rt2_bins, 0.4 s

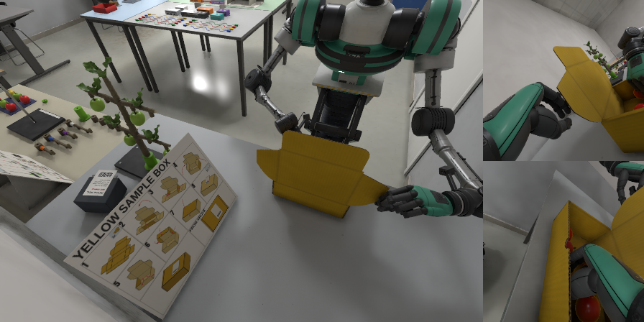R 468 -37 798, 0 0 -100, 31 95 0, 6, tips 15 36 125, 24 57 126, 6 57 125, -10 40 67, -22 39 60. L 617 190 934, 32 -70 -64, -26 58 -77, 5, tips 15 -37 124, 23 -57 125, 6 -57 125, -10 -40 66, -22 -39 60. Base. Camera 1045 14 1497, -57 -33 -75, -44 90 -6

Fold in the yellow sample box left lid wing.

0 128 128 128 128 128 128 242 128 128 128 128 127 127 128 128 128 128 128 128 128 128 128 128 128 128 128 128 128 242 128 128 128 128 128 128 128 128 128 128 128 128 128 128 128 128 128 128
